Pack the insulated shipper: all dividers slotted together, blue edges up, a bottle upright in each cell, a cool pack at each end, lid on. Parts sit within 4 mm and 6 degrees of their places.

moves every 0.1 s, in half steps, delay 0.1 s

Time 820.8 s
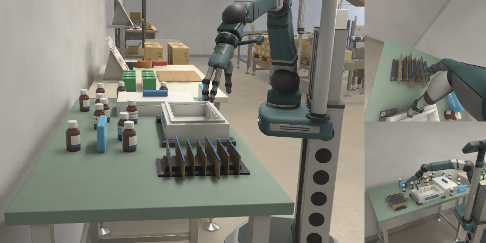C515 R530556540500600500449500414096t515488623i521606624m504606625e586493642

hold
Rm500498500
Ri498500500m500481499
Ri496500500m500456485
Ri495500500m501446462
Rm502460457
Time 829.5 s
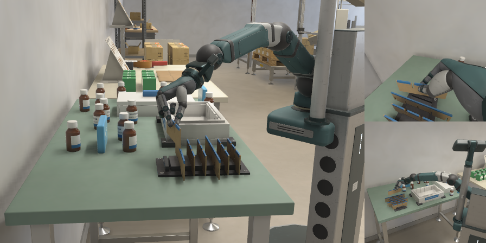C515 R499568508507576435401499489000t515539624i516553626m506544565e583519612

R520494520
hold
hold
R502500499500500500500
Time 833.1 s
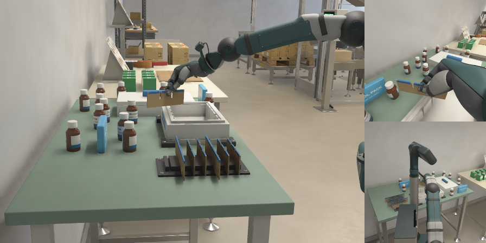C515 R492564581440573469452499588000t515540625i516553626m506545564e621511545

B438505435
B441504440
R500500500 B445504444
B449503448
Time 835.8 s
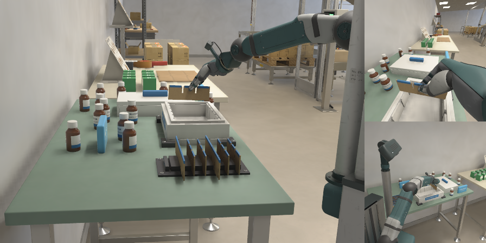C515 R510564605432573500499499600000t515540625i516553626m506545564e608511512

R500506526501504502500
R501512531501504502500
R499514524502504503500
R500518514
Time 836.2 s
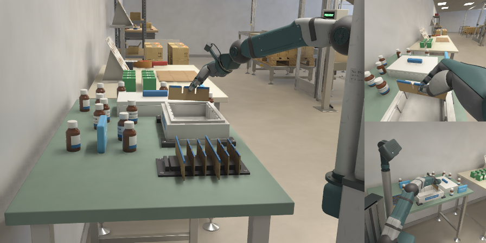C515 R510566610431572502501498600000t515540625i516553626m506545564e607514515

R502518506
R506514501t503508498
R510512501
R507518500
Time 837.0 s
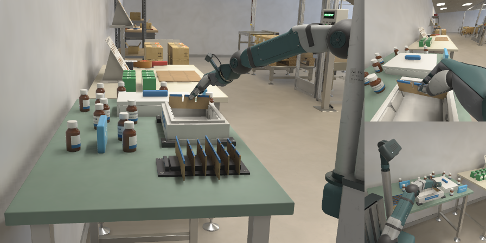C515 R511574611431572503501497600000t516539625i516553626m506545564e606517517

R500516500
R498534501
R497542499
R497538499
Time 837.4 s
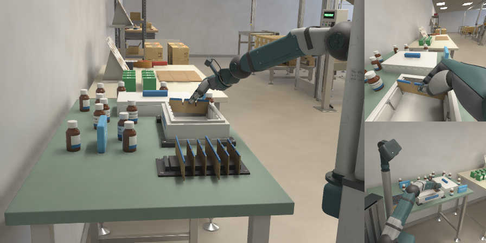C515 R511579611431572503501498600000t516539625i516553626m506545564e605519518

R497526499
R498512501t501506498i501495498
R500504500t500502499i500498499
Rt500499500i500501500
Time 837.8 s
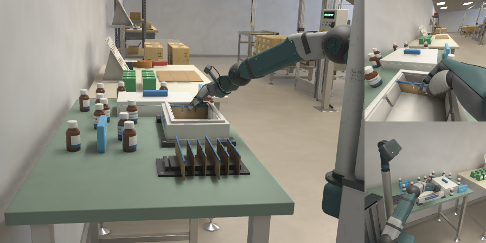C515 R510583611430572503501498600000t516540625i516553626m506545564e604520518

Rt500497500i499503500
Rt500495500i499505500
Rt500492499i499508499m500500502
Rt500496500i499505500m500497505
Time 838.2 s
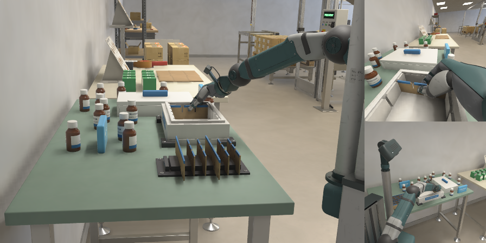C515 R510583611430572503501498600000t515536625i516557626m506545564e604520518

Rm500499504
Rt500501500
Rm500500502
Rm500500502
Rm500500502
Rm500500502
R502496499m500500502
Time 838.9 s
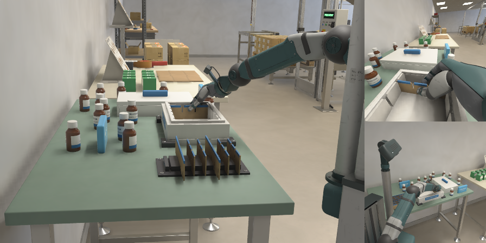C515 R510583611430572503501498600004t515533624i515561626m506543571e604520518

R502474499m500500502
R506452494499500498500m500500502
R525452469497498495500m500500502
R546468443497496492500
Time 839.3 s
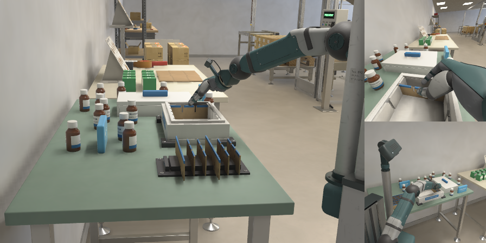C515 R512577610431572502501498600004t515533624i515561626m507543573e605518517

R547482440497496492500
R536492453497496492500
R519500474
hold
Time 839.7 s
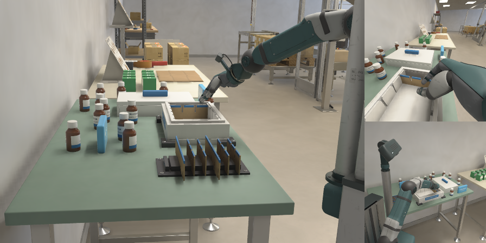C515 R521574599435576499499500600004t515533624i515561626m507543574e613505509

hold
hold
R502500499
B503500503
B508500509
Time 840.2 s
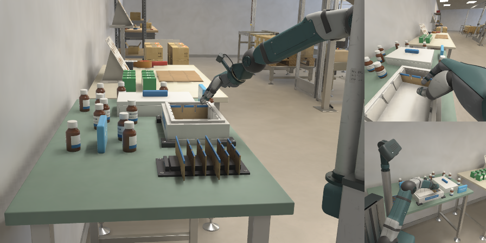C515 R521574599435576499499500600004t515533624i515561626m507543574e613505509

B514500516
B519500521
R499500498 B525501527
B530501533
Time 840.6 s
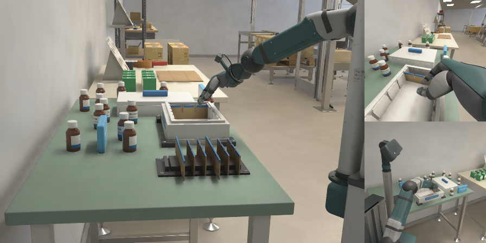C515 R518574597435576496494500600004t515533624i515561626m507543574e614505511

B535501538
B540501544
B545502551
R499500498 B550502557
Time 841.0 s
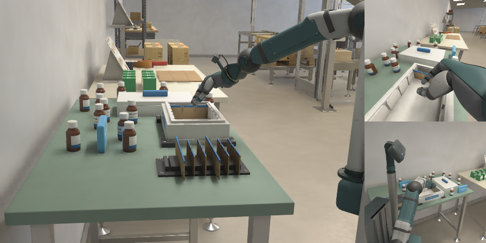C515 R512574591436576487480500598004t515533624i515561626m507543574e619505521

B553503561
B557503567
B561504571
B564504574
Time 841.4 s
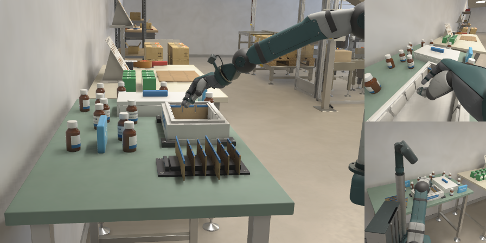C515 R504574582440576475462500592004t515533624i515561626m507543574e623505533

B566505577
R499500498 B568505579
B571505581
B573506582
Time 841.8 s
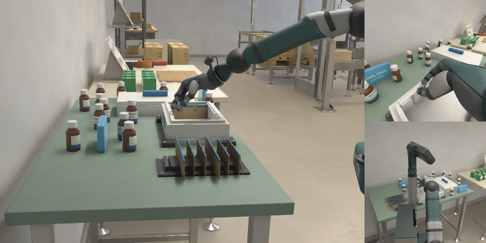C515 R498574569446576463444500583004t515533624i515561626m507543574e625505545

B573506585
B574506585
B573506584
B574506584
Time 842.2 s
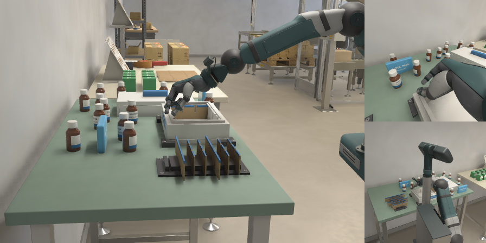C515 R495574552459576450423500563004t515533624i515561626m507543574e622505567

B573506583
B571506581
B569506579
B567506577
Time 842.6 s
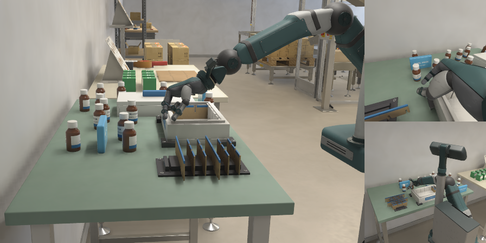C515 R495574539471576442410500544004t515533624i515561626m507543574e617505579

B565505574
B563505570
B559505566
B555504561
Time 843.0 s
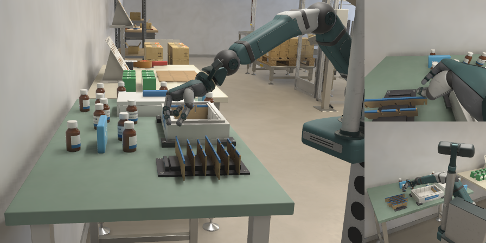C515 R499574524485576437403500523004t515533624i515561626m507543574e608505592

R500500500 B551504555
B547503550
B542503544
B537502538
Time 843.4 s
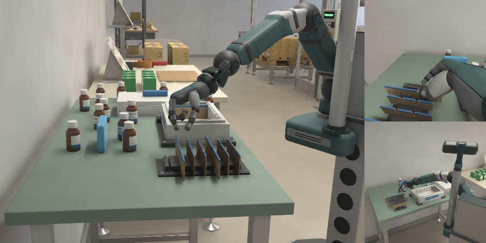C515 R504574514497576435400500504004t515533624i515561626m507543574e599505601

B532502532
B527501526
R500500500 B522501519
B516501513
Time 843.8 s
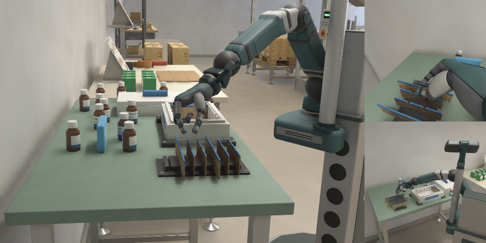C515 R509574508505576435400500492004t515533624i515561626m507543574e593505605

R498498501 B511501508
B505501504
hold
hold
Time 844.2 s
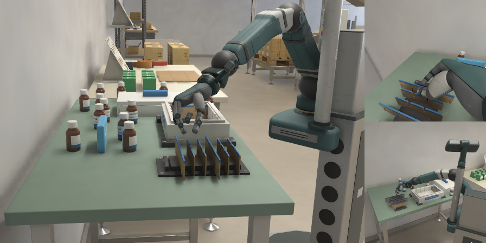C515 R508574508507576436401500490004t515533624i515561626m507543574e590505607

hold
hold
R501500502
hold
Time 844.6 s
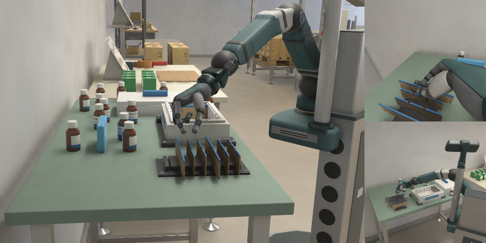C515 R508574507507576436401500490004t515533624i515561626m507543574e590505607

hold
hold
B500500500
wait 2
R503524498503498501500
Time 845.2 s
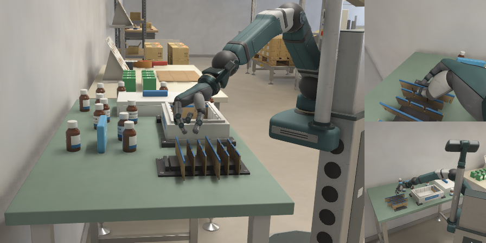C515 R509574507507576436401500489004t515533624i515561626m507543574e590505607

R506548494
R504556492
R503548498500498500500t500505500i501493500
R503530501
